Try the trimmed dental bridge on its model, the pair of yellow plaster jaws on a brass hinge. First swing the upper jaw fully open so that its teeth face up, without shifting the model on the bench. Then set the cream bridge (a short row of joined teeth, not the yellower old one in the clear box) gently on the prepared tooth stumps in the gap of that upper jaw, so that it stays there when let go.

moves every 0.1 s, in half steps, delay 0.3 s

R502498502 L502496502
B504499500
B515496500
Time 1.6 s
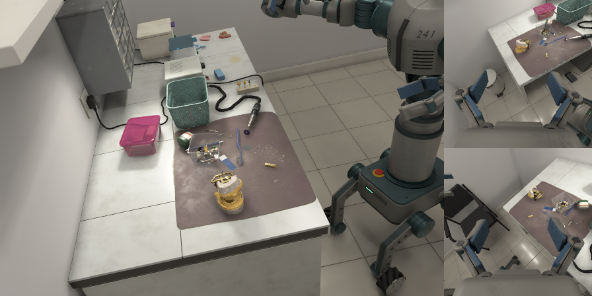C539 R531589506466545417417527549096e533619608 L569605397413544522533520592096e696591392

B530492500
B543489500
B551487500
B555486500
B553487500
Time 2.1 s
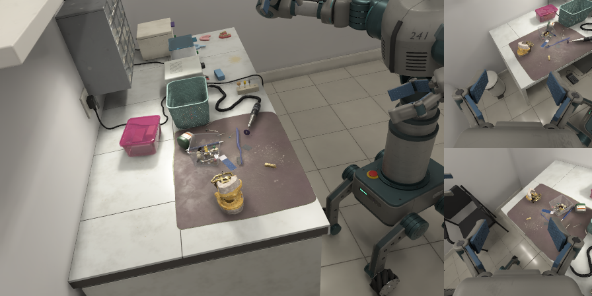C539 R523589504466545418417526549096e527619607 L561605395413544522533520592096e689591390

L505496503 B547489500
B537491500
B524495500
hold
hold
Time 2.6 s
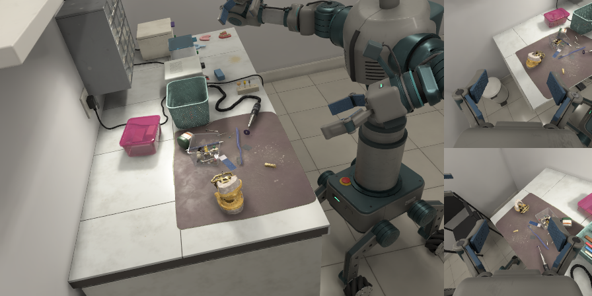C539 R493590499466545417417527549096e499619601 L531606390413544522533520592096e661591385

hold
hold
hold
hold
hold
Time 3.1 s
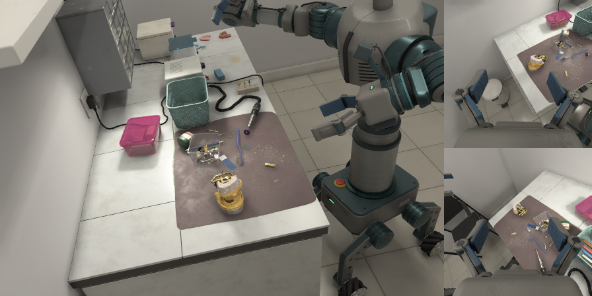C539 R491589498466545417417527549096e493619600 L529605389413544522533520592096e656591384

hold
hold
hold
L502498500
L504500493502500502500
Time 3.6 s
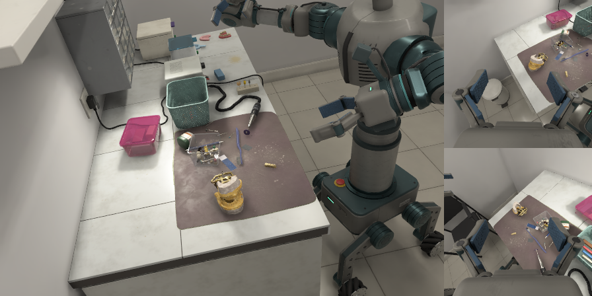C539 R490589498466545417417527549096e493619600 L528605389413544522533520592096e655591384

L504504480504500503500
L505512466507500505500
L505522454511502506500
L502534447513504509500
L496548448515506509500
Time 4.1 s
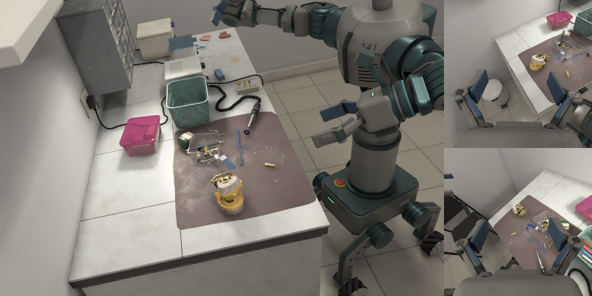C539 R490590498466545417417527549096e493619600 L529607386412542523533518593096e655594382

L489564455515508509500
L476576469515512509500
L462586486517516507500e438612471
L448594506515522507500e427616479
L433592531512526511500e411604484
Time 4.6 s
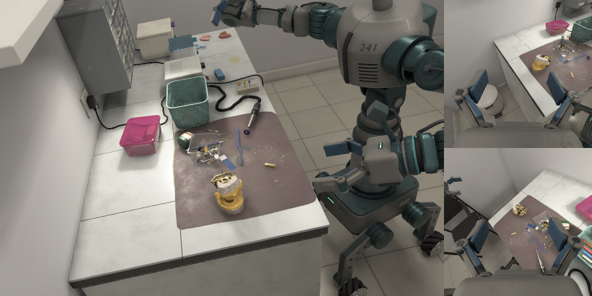C539 R490590498466545417417527549096e493619600 L526620372411531533538509592096e652614375

L424590554510528510500e402592492
L418580573506532509500e394578499
L419566588504532509500e391564507
L424556595502532509500e394550511
L434544597500530508500e401534515
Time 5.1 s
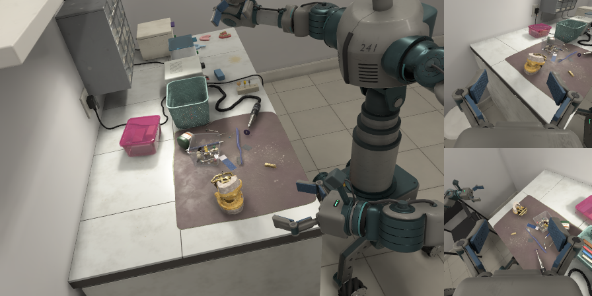C539 R490590498466545418417527549096e493619600 L509646379420518557558501581096e632643371

L445534591498526508500e411526517
L456524579496522507500e425520520
L469518565497518505500e440512516
L481508545497512504500e457506512
L491502523498506502500e476504507
